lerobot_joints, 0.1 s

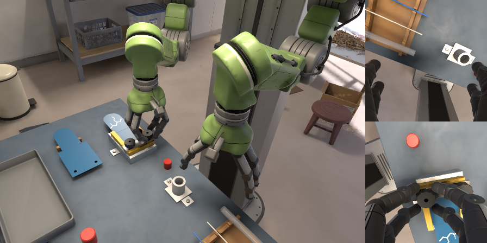R joints -30 -25 41 103 105 165 152, 337 -51 887, 0 0 -100, 95 -31 0, 16, tips 19 -16 147, 18 16 147, -18 16 146, -18 -16 147. L joints 0 -54 86 81 118 150 -139, 360 198 943, 0 0 -100, 23 -97 0, 126, tips 18 74 147, 18 -74 147, -18 -74 147, -18 74 147. Torso joints 742. Base. Camera 705 375 1377, -60 -50 -62, -67 74 5
{"right_j1.pos": -29.6, "right_j2.pos": -25.3, "right_j3.pos": 41.2, "right_j4.pos": 102.6, "right_j5.pos": 104.8, "right_j6.pos": 165.0, "right_j7.pos": 152.4, "right_grip.pos": 12, "right_thumb_x.pos": 18.5, "right_thumb_y.pos": -15.8, "right_thumb_z.pos": 146.7, "right_index_x.pos": 18.4, "right_index_y.pos": 15.7, "right_index_z.pos": 147.1, "right_middle_x.pos": -18.4, "right_middle_y.pos": 15.7, "right_middle_z.pos": 146.2, "right_ring_x.pos": -18.4, "right_ring_y.pos": -15.8, "right_ring_z.pos": 146.7, "left_j1.pos": 0.2, "left_j2.pos": -53.7, "left_j3.pos": 86.0, "left_j4.pos": 81.2, "left_j5.pos": 118.3, "left_j6.pos": 149.9, "left_j7.pos": -138.7, "left_grip.pos": 100, "left_thumb_x.pos": 18.4, "left_thumb_y.pos": 74.0, "left_thumb_z.pos": 146.6, "left_index_x.pos": 18.4, "left_index_y.pos": -74.1, "left_index_z.pos": 146.5, "left_middle_x.pos": -18.4, "left_middle_y.pos": -74.1, "left_middle_z.pos": 146.5, "left_ring_x.pos": -18.4, "left_ring_y.pos": 74.1, "left_ring_z.pos": 146.5, "t1.pos": 742.4, "forward.pos": 0.0, "left.pos": 0.0, "turn_left.pos": 0.0}

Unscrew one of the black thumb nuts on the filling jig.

{"right_j1.pos": -29.6, "right_j2.pos": -25.5, "right_j3.pos": 41.4, "right_j4.pos": 102.5, "right_j5.pos": 104.6, "right_j6.pos": 165.0, "right_j7.pos": 164.8, "right_grip.pos": 12, "right_thumb_x.pos": 18.7, "right_thumb_y.pos": -15.3, "right_thumb_z.pos": 146.6, "right_index_x.pos": 18.4, "right_index_y.pos": 16.0, "right_index_z.pos": 147.0, "right_middle_x.pos": -18.4, "right_middle_y.pos": 15.8, "right_middle_z.pos": 146.2, "right_ring_x.pos": -18.4, "right_ring_y.pos": -15.9, "right_ring_z.pos": 146.6, "left_j1.pos": 0.2, "left_j2.pos": -53.7, "left_j3.pos": 86.0, "left_j4.pos": 81.2, "left_j5.pos": 118.3, "left_j6.pos": 149.9, "left_j7.pos": -138.7, "left_grip.pos": 100, "left_thumb_x.pos": 18.4, "left_thumb_y.pos": 74.0, "left_thumb_z.pos": 146.6, "left_index_x.pos": 18.4, "left_index_y.pos": -74.1, "left_index_z.pos": 146.5, "left_middle_x.pos": -18.4, "left_middle_y.pos": -74.1, "left_middle_z.pos": 146.5, "left_ring_x.pos": -18.4, "left_ring_y.pos": 74.1, "left_ring_z.pos": 146.5, "t1.pos": 742.4, "forward.pos": 0.0, "left.pos": 0.0, "turn_left.pos": 0.0}
